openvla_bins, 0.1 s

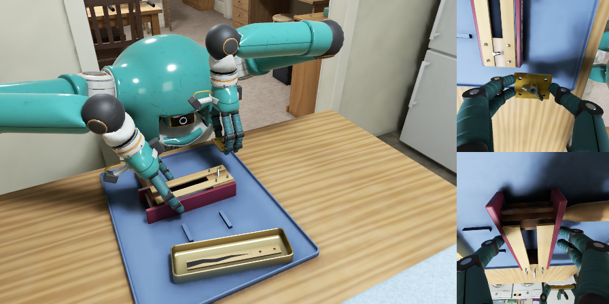R -126 86 756, 39 65 65, -42 -51 75, 86, tips 0 -55 146, 12 48 147, -12 48 147. L -9 -27 831, 1 84 55, -43 -49 76, 52, tips 0 34 145, 12 -34 146, -12 -35 146. Base. Camera 531, -1 -83 -56

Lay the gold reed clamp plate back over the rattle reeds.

128 128 128 128 128 128 145 128 130 128 128 131 128 128 127 128 129 132 124 128 128 128 74 128 128 128 128 128 128 128 128 128 128 128 128
